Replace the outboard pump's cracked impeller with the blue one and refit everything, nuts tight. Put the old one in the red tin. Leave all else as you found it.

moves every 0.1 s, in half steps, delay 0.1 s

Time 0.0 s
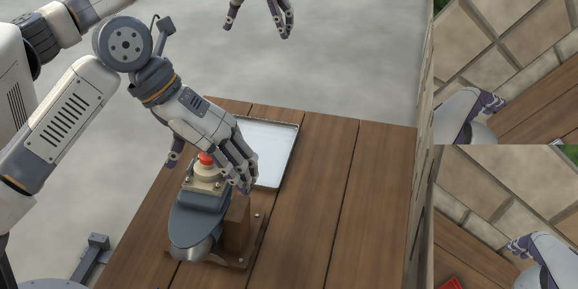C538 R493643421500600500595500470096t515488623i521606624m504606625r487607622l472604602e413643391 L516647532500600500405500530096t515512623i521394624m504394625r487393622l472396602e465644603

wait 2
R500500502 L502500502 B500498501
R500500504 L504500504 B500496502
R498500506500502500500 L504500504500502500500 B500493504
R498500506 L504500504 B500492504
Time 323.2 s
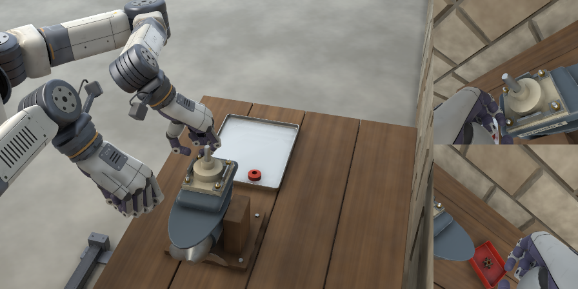C538 R460679438500600499595500470005t517533607i518561608m506544574r490540566l479539559e405630367 L484699495500600500400500500007t517467606i517434610m507456574r490459566l479461559e458665577

L540504475t500501500i501506498
L534502522
L513500545500502500500
L487502543500514500500t499496498i500499500
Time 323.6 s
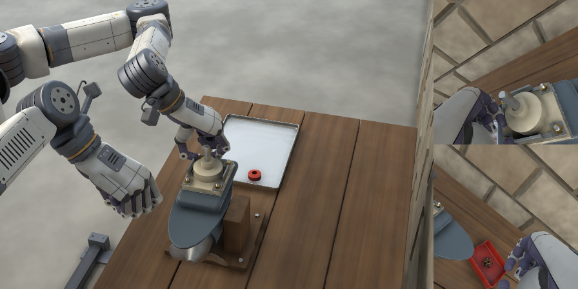C538 R460679437500600500595500470005t517533607i518561608m506544574r490540566l479539559e405630367 L488699494500600500400500500009t521472608i518440608m507456574r490459566l479461559e458666576

L471502522500528500500t497494497
L469500482500530500500t499498499
L483498453500524500500e514494477
L513500455500514502500t500501501
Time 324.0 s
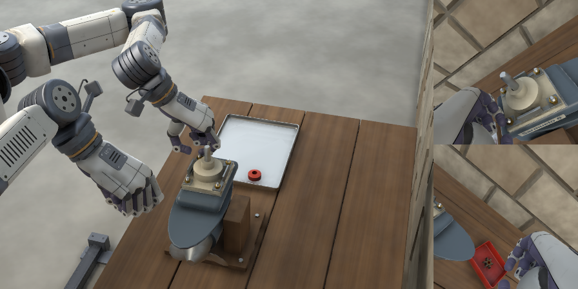C538 R460679439500600499595500470005t517533607i518561608m506544574r490540566l479539559e405630367 L484699497500600501402500518004t517467606i518439608m507456574r490459566l479461559e455666583

L533502458
L535502479
L521500511502500500500i499495502
L492504533502484498500
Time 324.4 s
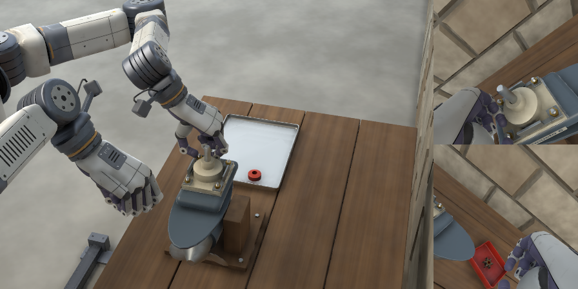C538 R460679436500600500595500470005t517533607i518561608m506544574r490540566l479539559e405630367 L488698495499600500402499522007t517470608i518439608m507456574r490459566l479461559e454666583

L466506523500470500500t501497497
L467502484500468500500t500499499
L491498453500476500500
L519498451500488500500e527492450
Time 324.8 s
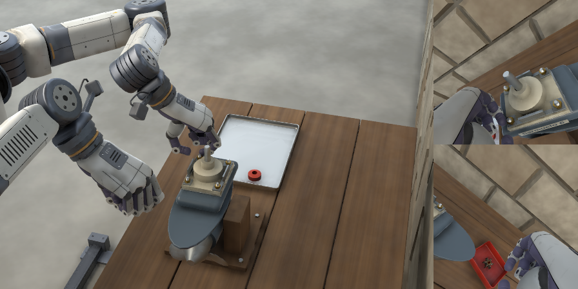C538 R460679439500600499595500470005t517533607i518561608m506544574r490540566l479539559e405630368 L484699497500600500400500499008t518467606i517434610m507456574r490459566l479461559e457666578

L537500461i501505497e510492471
L521502488i501506497
L493500519i501502499
L487498521i500501500
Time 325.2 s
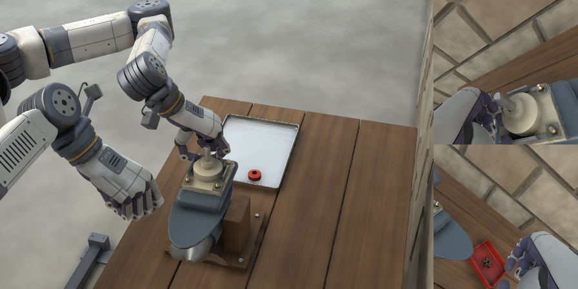C538 R460679437500600500595500470005t517533607i518561608m506544574r490540566l479539559e405630367 L487699493500600500400500500005t519467606i518439607m507456574r490459566l479461559e458665576

hold
hold
hold
Li500499500
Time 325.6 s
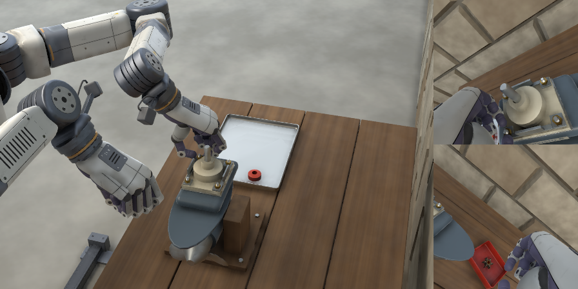C538 R460679437500600500595500470005t517533607i518561608m506544574r490540566l479539559e405630367 L487699495500600500400500499005t518467606i518439608m507456574r490459566l479461559e458665577

hold
hold
hold
L487500515
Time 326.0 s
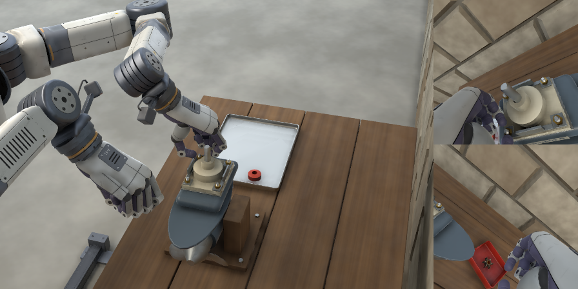C538 R460679438500600499595500470005t517533607i518561608m506544574r490540566l479539559e405630367 L487699495500600500400500499005t517467606i518438608m507456574r490459566l479461559e458665577

L476500524
L480500495
L495500460
L523502458i500501500
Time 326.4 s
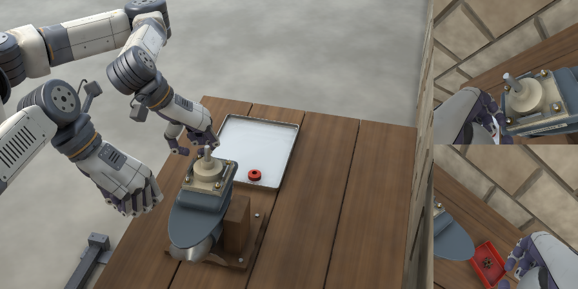C538 R460679439500600499595500470005t517533607i518561608m506544574r490540566l479539559e405630368 L483699497500600501400500497005t517467606i518438608m507456574r490459566l479461559e458665577

L544502467
L536504497
L511500541502504500500e477498546
L484500551500516500500e470494554
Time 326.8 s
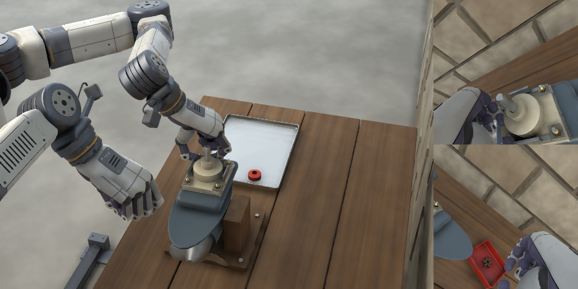C538 R460679436500600500595500470005t517533607i518561608m506544574r490540566l479539559e405630367 L489699494500600500400500501006t524468607i518439608m507456574r490459566l479461559e457666578

L469502536500528500500t494499499
L473502512500530500500t492501500
L482500479498524500500t498500500
L491500465500512500500
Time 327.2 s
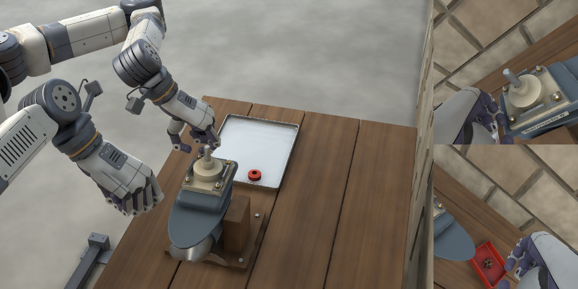C538 R460679438500600499595500470005t517533607i518561608m506544574r490540566l479539559e405630368 L484699498500600500402500520005t518467606i518439607m507456574r490459566l479461559e454666584

L497502462t499500500
L515502459
L533502458
L532500468i499495502
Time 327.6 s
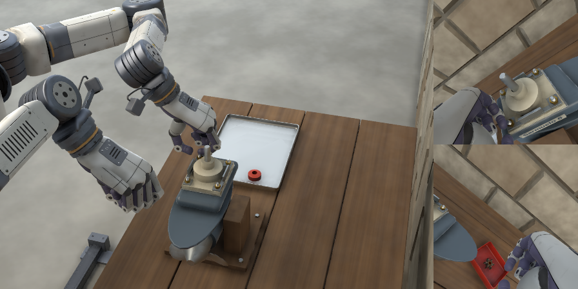C538 R460678440500600499595500470005t517533607i518561608m506544574r490540566l479539559e405630368 L487699496500600499402501520003t518467606i518442607m507456574r490459566l479461559e455666581

L520502493i499496501
L516502525500500500500
L512502533500498500500t501496497
L488502529502484500500t497495496
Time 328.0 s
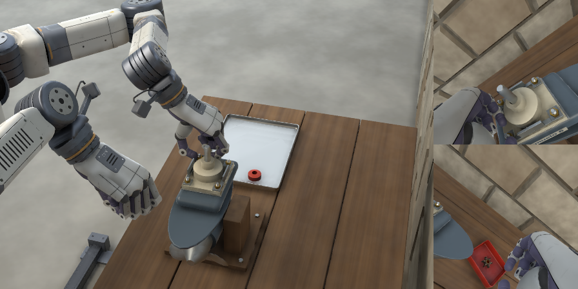C538 R460679437500600499595500470005t517533607i518561608m506544574r490540566l479539559e405630367 L489699497500600500402500521007t519469608i518438608m507456574r490459566l479461559e454667584

L461502513500470500500t498497497
L463500491500468500500t499500500i500501500e518490471
L484498475500476500500t500501501e523488454
L500500468500488502500
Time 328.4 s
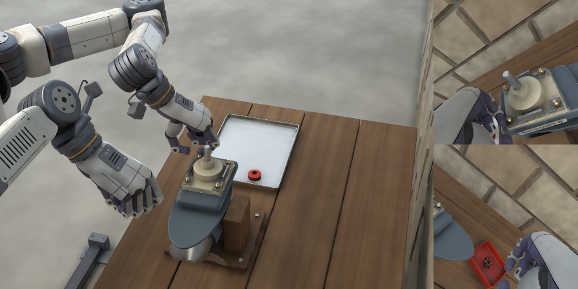C538 R460679438500600499595500470005t517533607i518561608m506544574r490540566l479539559e405630367 L483699497501600500400501500005t517467606i518438608m507456574r490459566l479461559e457665579

L505502462500498502500
L523502460
L542502465
L540500475i499495501
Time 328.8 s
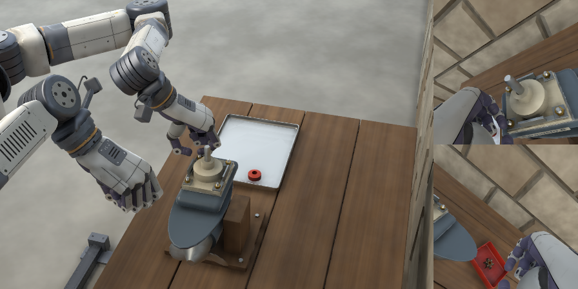C538 R460678440500600499595499470005t517533607i518561608m506544574r490540566l479539559e405630368 L487699496500600499400500498004t517467606i518441607m507456574r490459566l479461559e458665576

L522504498
L510502529i500499500
L501502544500502500500t499497498
L485502537500514500500t495497498
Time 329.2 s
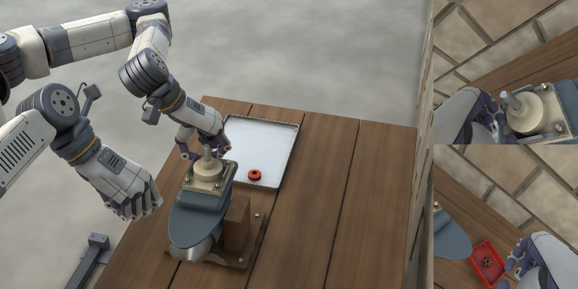C538 R460679437500600500595500470005t517533607i518561608m506544574r490540566l479539559e405630367 L488699495500600499400500501006t528468608i518438608m507456574r490459566l479461559e457666579

L470502526502528500500t489498498
L473502510500530500500t489499498
L483500483498524500500t498501500e498496504
L492500467500514500500
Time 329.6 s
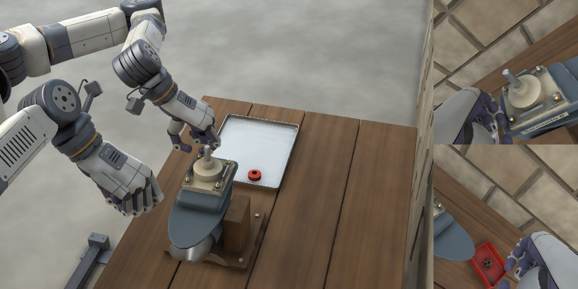C538 R460679438500600499595500470005t517533607i518561608m506544574r490540566l479539559e405630367 L484699498500600500402500518004t517466605i518438608m507456574r490459566l479461559e454666584

L497500462
L515502459
L535502457
L534500468
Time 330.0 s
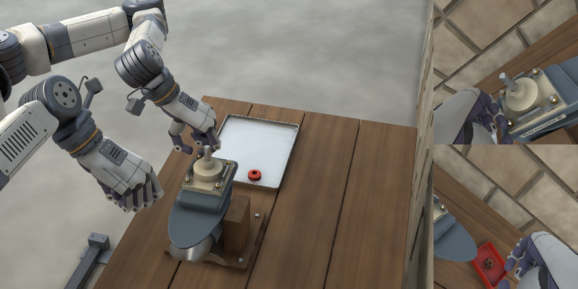C538 R460678440500600499595499470005t517533607i518561608m506544574r490540566l479539559e405630368 L487699495500600498402501521004t517467606i518441607m507456574r490459566l479461559e455666581

L520502495
L518502525t502497498
L514502533500498500500t501496497
L488502529500484500500t499495496
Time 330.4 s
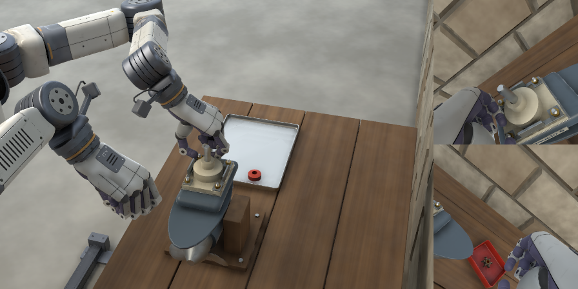C538 R460679437500600499595500470005t517533607i518561608m506544574r490540566l479539559e405630367 L489699497500600500402500521007t518469607i518439608m507456574r490459566l479461559e454666584

L459504511500470500500t499497498
L463500491502468500500t499500500
L484498475502476500500t500501501e525490456
L498500468500486502500e519488461
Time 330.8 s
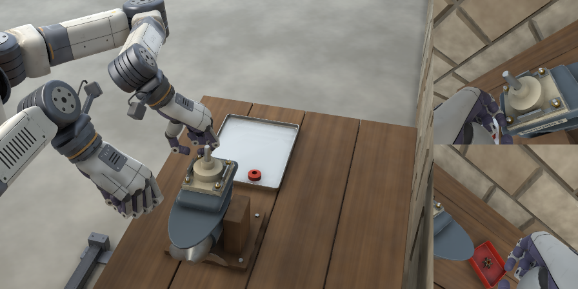C538 R460679438500600499595500470005t517533607i518561608m506544574r490540566l479539559e405629367 L483699497500600500400500500005t517467606i518438608m507456574r490459566l479461559e457665579

L505502462e519496463
L525502462i500501500e512500473
L544502465
L538500475i499495502
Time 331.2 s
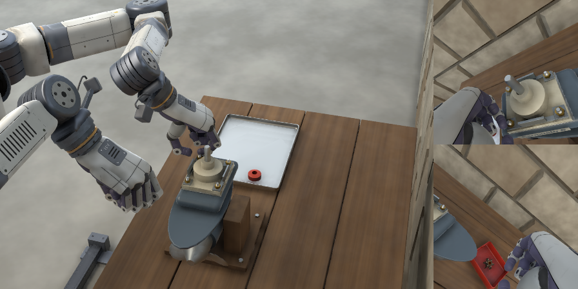C538 R460678440500600499595499470005t517533607i518561608m506544574r490540566l479539559e405630368 L487699495500600498400500498004t518468606i518441607m507456574r490459566l479461559e458665576

L520502499
L499500518i500499500
L483500517t499498499
L487502511t496499499
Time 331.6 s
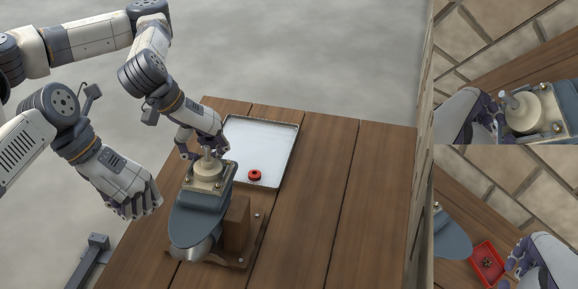C538 R460679437500600500595500470005t517533607i518561608m506544574r490540566l479539559e405630367 L487699494500600500400500499005t520467607i518438608m507456574r490459566l479461559e458665577

hold
hold
Lt501501500
hold
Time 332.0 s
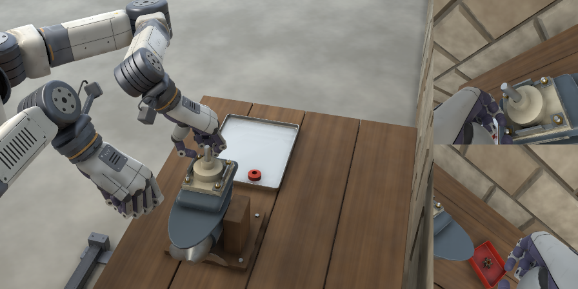C538 R460679437500600500595500470005t517533607i518561608m506544574r490540566l479539559e405630367 L486699495500600500400500499005t517467606i518439608m507456574r490459566l479461559e458665577

hold
L500492500
L500482498
L500472498
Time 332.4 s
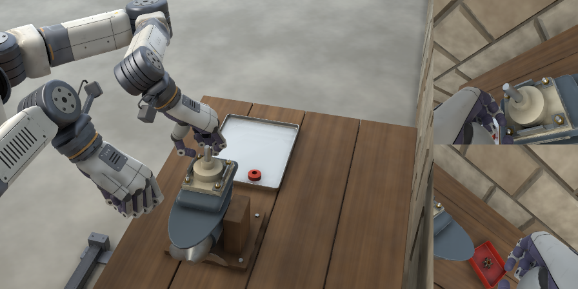C538 R460679438500600499595500470005t517533607i518561608m506544574r490540566l479539559e405630367 L486697495500600500400500499006t518468606i518439608m507456574r490459566l479461559e458664577

L500468504500502500500
L508474522500504500500
L515484543500508500500
L523490567500514500500
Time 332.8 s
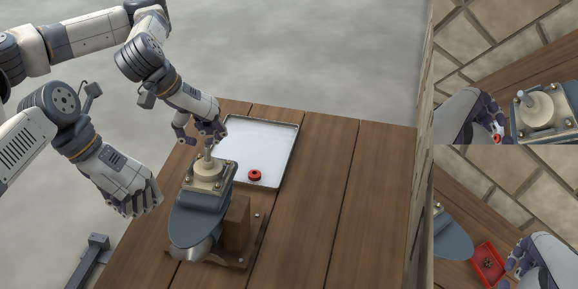C538 R460679437500600500595500470005t517533607i518561608m506544574r490540566l479539559e405630367 L488692500500600500400500502006t518468606i518439608m507456574r490459566l479461559e455663582

L530496580500516500500e448502580
L536518580500518500500
L541540571500520500500
L544562557500520500500
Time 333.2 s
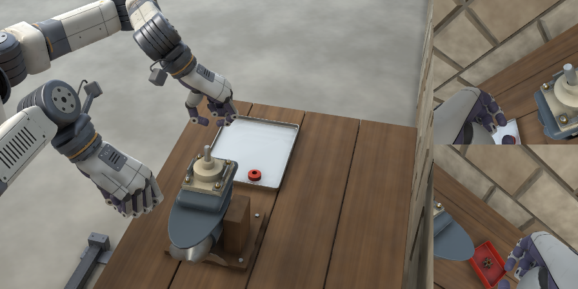C538 R460679438500600500595500470005t517533607i518561608m506544574r490540566l479539559e405630367 L495695516499600500401499516006t518468606i518439608m507456574r490459566l479461559e444665597

L545576547500520498500
L545582541500518498500
L543582539500518500500
L543580539500518500500
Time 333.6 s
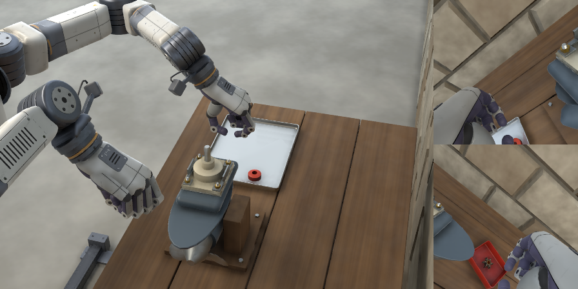C538 R460679438500600500595500470005t517533607i518561608m506544574r490540566l479539559e405630367 L505713526499600500405499531006t518468606i518439608m507456574r490459566l479461559e437672603

L541578539498516498500
L541576539498516498500
L539572537500516500500e498512500
L530558530500512500500
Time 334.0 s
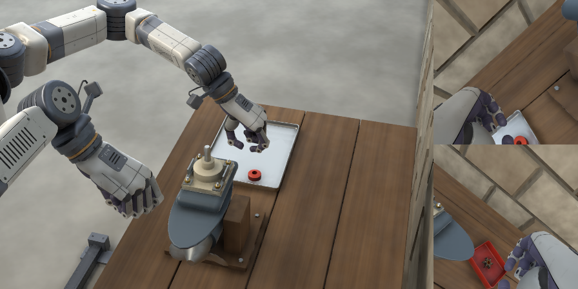C538 R460679438500600499595500470005t517533607i518561608m506544574r490540566l479539559e405630367 L514729535499600500409499542006t518468606i518439608m507456574r490459566l479461559e435676605

L522540521500510498500
L511522509
hold
L500500500
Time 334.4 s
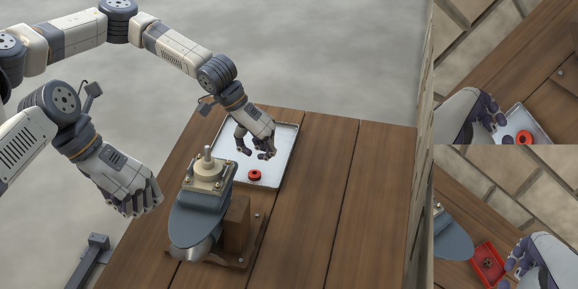C538 R460679438500600499595500470005t517533607i518561608m506544574r490540566l479539559e405630367 L517735538500600500411500546006t518468606i518439608m507456574r490459566l479461559e435677604

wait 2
Lt500503504i499496506m499500504
Lt500515514i499483515m499496521
Lt500528518i501468517m498474543
Lt498538512i503466510m499451544
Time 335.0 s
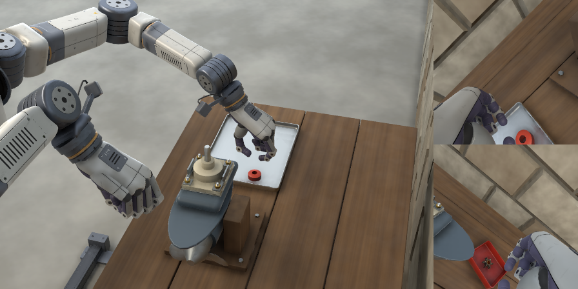C538 R460679438500600499595500470005t517533607i518561608m506544574r490540566l479539559e405630367 L517735538500600500411500546020t518476616i517427619m506456587r490459566l479461559e435677604

Lt498527504i505477502m499448529
Lt498516499i505490499m502464509
Lt499507499i504494499m502480501
Lt499504499
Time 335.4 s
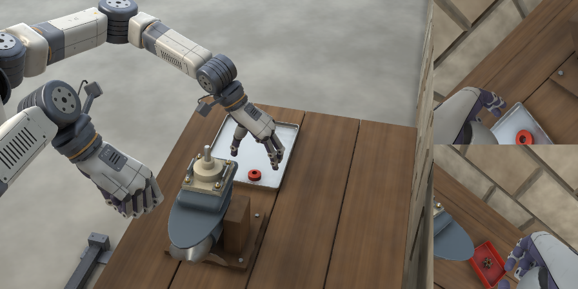C538 R460679438500600499595500470005t517533607i518561608m506544574r490540566l479539559e405630367 L517735538500600500411500546095t516509624i522398625m505401626r490459566l479461559e435677604

hold
hold
L500518498t500485501i500510501m500511500
L500538498t500483502i500512501m500512500
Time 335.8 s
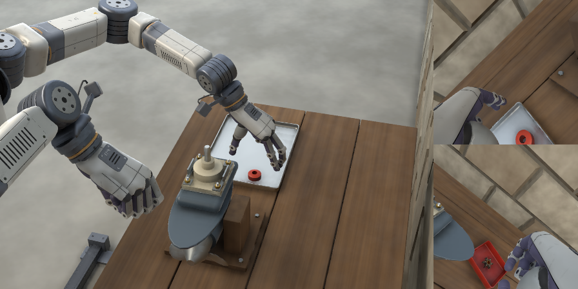C538 R460679438500600499595500470005t517533607i518561608m506544574r490540566l479539559e405630367 L517735538500600500411500546096t515511623i524395624m506394625r490459566l479461559e435678604

L500544498t500484501i500513500m500511500
L500540500t500487500i500511500m500512500
L500528500t500488500i500512500m500512500
L500518500t500493500i500512500m500512500
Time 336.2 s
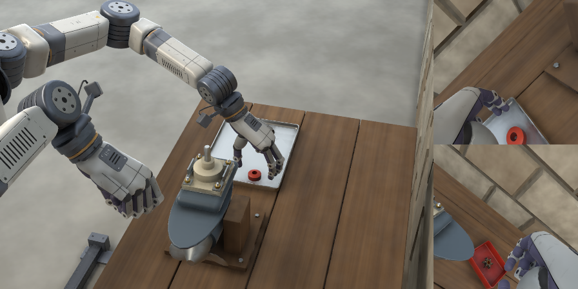C538 R460679438500600499595500470005t517533607i518561608m506544574r490540566l479539559e405630367 L517743537500600500411500546069t515493625i524410625m506408626r490459566l479461559e435680603

L500508500t500495500i500510500m500511500
L500506500t500497500i500505500m500505500
Li500503500m500504500
Li500502500
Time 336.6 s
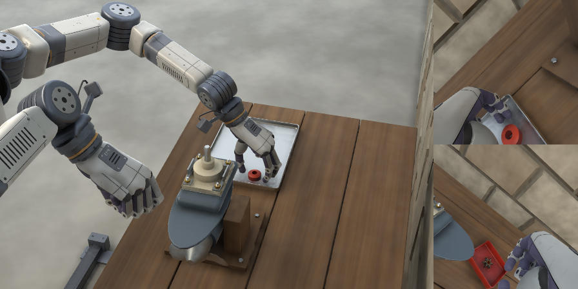C538 R460679437500600499595500470005t517533607i518561608m506544574r490540566l479539559e405630367 L517746537500600500411500546047t515484625i524423626m506422626r490459566l479461559e435681603

Lt500489498i500507499m500507498r500500498l500500498
Lt500499500i500500499m500501500r500501501l500501500
Li500498500l500500501
hold
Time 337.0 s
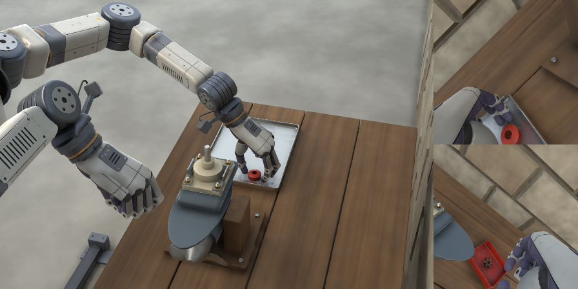C538 R460679437500600499595500470005t517533607i518561608m506544574r490540566l479539559e405630367 L517746537500600500411500546038t515479624i524426625m506426625r490460565l478461559e435681603

Lt500496500i500504501m500505500
Li500505500
Li500505500
Lt500496500i500506500m500505500
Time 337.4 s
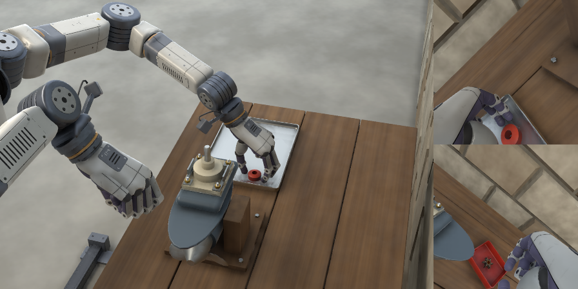C538 R460679437500600499595500470005t517533607i518561608m506544574r490540566l479539559e405630367 L517746537500600500411500546034t515478624i524428625m506429625r490460566l478461560e435681603

Lt500496500m500505500
Li500505500m500505500
Lt500496500i500506500m500505500
Lt500501500i500506500m500500499
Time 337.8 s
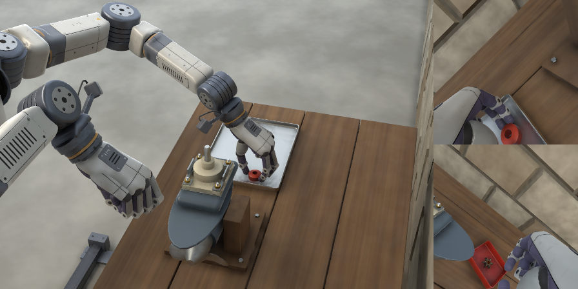C538 R460679438500600499595500470005t517533607i518561608m506544574r490540566l479539559e405630367 L517746537500600500411500546027t515475625i524433626m506434626r490460566l478461560e435681603

Lt500496499i500502499m500502499r500499499l500500499
Lt500490498i499502499m500503499r500500498l501500498
Lt501489498m500504499r500500497l501500497
Li499504499r500500497
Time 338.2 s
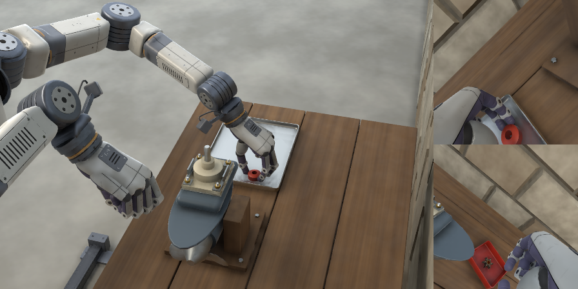C538 R460679438500600499595500470005t517533607i518561608m506544574r490540566l479539559e405630367 L517746537500600500411500546025t515475624i524434626m506435625r490460565l479461559e435681603

Lr500500497l501500497
Lm500505498r500500497
Li500505499r500500497l501500498
L500498500t501491498r500500497l500500498
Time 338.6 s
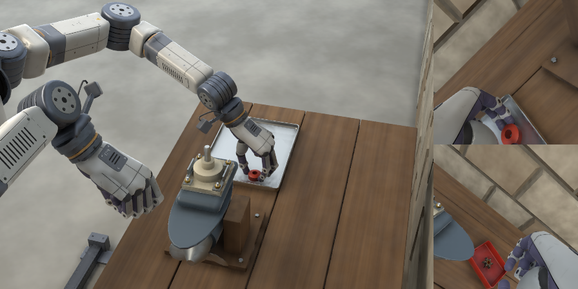C538 R460679437500600499595500470005t517533607i518561608m506544574r490540566l479539559e405630367 L517746537500600500411500546025t515474624i524435626m506435625r490460561l479461555e435681603

L500492500t501490498l500500498
L500482500r500499497l500500498
L500468500l500499498
L498454498
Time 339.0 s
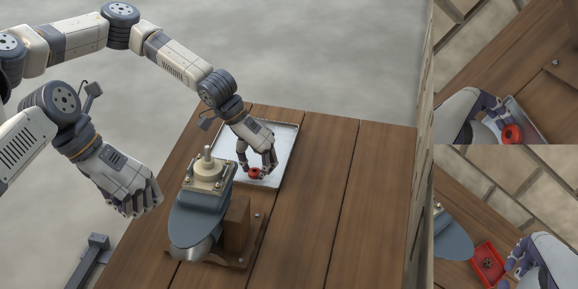C538 R460679438500600499595500470005t517533607i518561608m506544574r490540566l479539559e405630367 L517742537500600500411500546024t515474625i524435626m506435625r490460558l479460553e435680604

L492442495t501489497i499505498r500499499l500499499
L485432489r500499499l500499499
L479416483i499506498e498468506
L475402482
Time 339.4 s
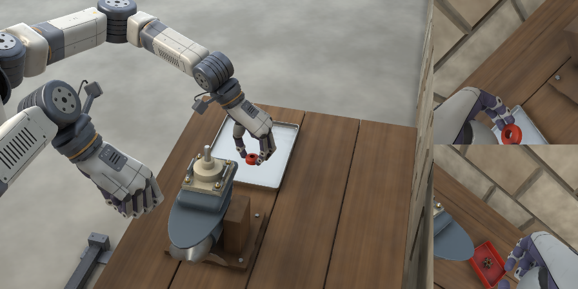C538 R460679438500600499595500470005t517533607i518561608m506544574r490540566l479539559e405630367 L514727535500600500411500546024t516474624i524435625m506435625r490459557l478459551e434675605

L472396480t501488497m500506498r499499499l500499499
L472394480
L474396474r500498499
L473400466
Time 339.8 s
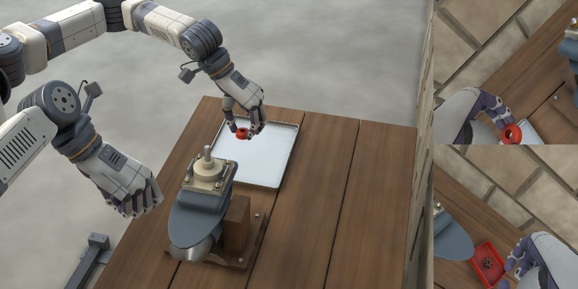C538 R460679438500600499595500470005t517533607i518561608m506544574r490540566l479539559e405630367 L508704530500600500411500546024t516474624i524435625m507435625r490458556l478458551e435669605

L470408450
L469416436e538468465
L470428422e545462455
L470438412
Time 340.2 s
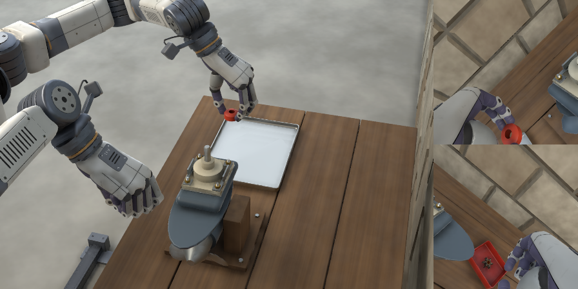C538 R460679438500600499595500470005t517533607i518561608m506544574r490540566l479539559e405629367 L502685517500600500411500546024t516474624i524435625m507435625r490457556l478458550e442662598

L470446410
L471446408
L469460406
L469474406
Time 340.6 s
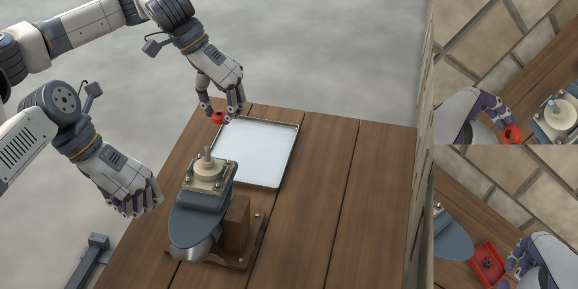C538 R460679438500600499595500470005t517533607i518561608m506544574r490540566l479539559e405630367 L496676499500600500411500546024t516474624i524435625m507435625r490457556l478458550e451657588

L474490420
L482504439e521486452
L490516469
L495522490
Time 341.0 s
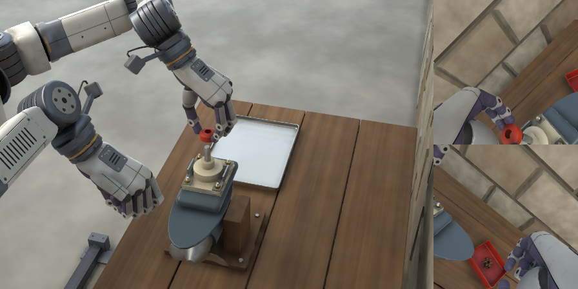C538 R460679437500600499595500470005t517533607i518561608m506544574r490540566l479539559e405630367 L491675483500600500411500546024t516474624i524435625m507435625r490457556l478458550e459653573

L500516500
hold
hold
hold
